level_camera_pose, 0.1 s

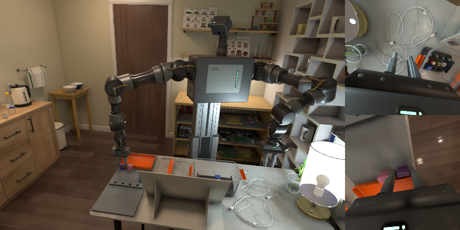R -304 783 1126, 0 100 0, -99 0 15, 41. L 522 605 906, -3 100 -9, -100 -3 5, 26. Base. Camera 838, 1 36 93, 100 -3 0
R424696531500600500401500515041 L631651476497600491400497505026 B500500500

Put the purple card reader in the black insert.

R424695531500600500401500514001
